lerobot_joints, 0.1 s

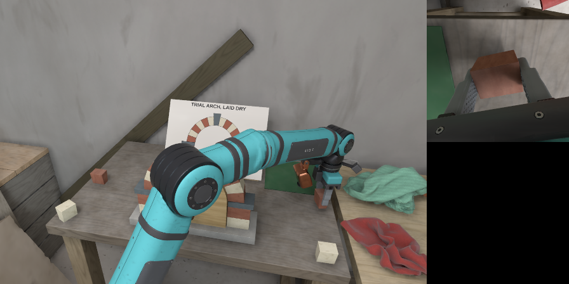R joints 58 25 78 0 78 -147, 508 -710 59, 0 0 -100, -100 2 0, 50. Base. Camera -253 -265 696, 88 -7 -48, -7 -100 2
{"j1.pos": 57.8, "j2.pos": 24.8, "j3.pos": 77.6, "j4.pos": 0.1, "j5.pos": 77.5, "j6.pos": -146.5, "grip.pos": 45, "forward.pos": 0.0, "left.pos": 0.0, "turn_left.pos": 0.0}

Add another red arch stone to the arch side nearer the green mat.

{"j1.pos": 57.0, "j2.pos": 21.6, "j3.pos": 75.8, "j4.pos": 0.1, "j5.pos": 82.7, "j6.pos": -143.9, "grip.pos": 37, "forward.pos": 0.0, "left.pos": 0.0, "turn_left.pos": 0.0}
